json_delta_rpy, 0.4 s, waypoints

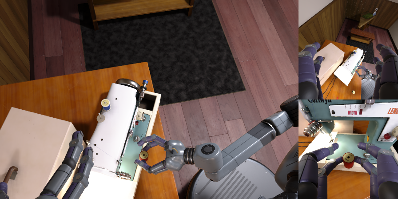R 496 292 149, 73 52 -43, 58 -81 0, 51, tips 22 -35 176, 22 35 176, -22 25 174, -22 -23 174. L 520 539 718, 73 -44 -53, -42 -89 16, 151, tips 22 88 176, 22 -88 176, -22 -88 176, -22 88 176. Camera 301 485 1254, 28 -31 -91, -72 -69 2

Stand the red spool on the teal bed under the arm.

{"right": {"position": {"x": 57.2, "y": 41.7, "z": -10.0}, "rotation": {"roll": -0.1, "pitch": -0.1, "yaw": 0.0}, "grip": 0.33, "thumb": {"thumb_x": 0.0, "thumb_y": 0.7, "thumb_z": 0.0}, "index": {"index_x": 0.0, "index_y": 0.1, "index_z": -0.1}, "middle": {"middle_x": 0.0, "middle_y": -12.1, "middle_z": -3.8}, "ring": {"ring_x": 0.0, "ring_y": 11.4, "ring_z": -3.6}}, "left": {"position": {"x": 0.3, "y": 1.0, "z": -0.4}}}
